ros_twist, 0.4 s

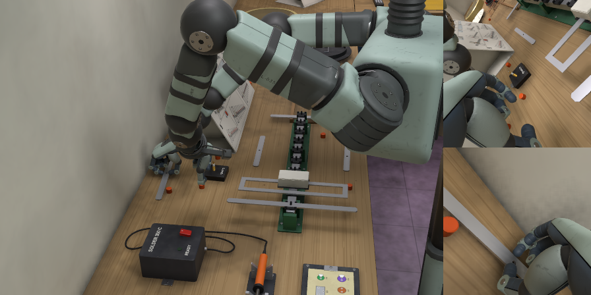R 632 -9 803, 0 0 -100, 96 29 0, 5, tips 14 26 90, 16 50 91, 5 36 56, -8 34 50. L 441 114 920, 0 0 -100, -27 96 0, 22, tips 14 -15 90, 13 -63 92, 6 -36 62, -9 -34 56. Base. Camera -86 1064 1638, 39 -77 -51, -90 -43 -5

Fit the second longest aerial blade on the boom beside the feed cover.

right_twist: {linear: {x: -0.004, y: 0.001, z: 0.165}, angular: {x: 0.00, y: 0.00, z: 0.04}}
right_gripper: {position: 0.000}
right_thumb: {thumb_x: 0.002, thumb_y: 0.006, thumb_z: -0.002}
right_index: {index_x: 0.001, index_y: -0.003, index_z: -0.001}
right_middle: {middle_x: 0.000, middle_y: 0.004, middle_z: -0.006}
right_ring: {ring_x: 0.000, ring_y: 0.004, ring_z: -0.006}
left_twist: {linear: {x: -0.001, y: 0.000, z: 0.000}, angular: {x: 0.00, y: 0.00, z: 0.00}}
left_gripper: {position: 0.022}
left_thumb: {thumb_x: 0.000, thumb_y: 0.000, thumb_z: 0.000}
left_index: {index_x: 0.000, index_y: 0.000, index_z: 0.000}
left_middle: {middle_x: 0.000, middle_y: 0.000, middle_z: 0.000}
left_ring: {ring_x: 0.000, ring_y: 0.000, ring_z: 0.000}
cmd_vel: {linear: {x: 0.000, y: 0.000}, angular: {z: 0.000}}
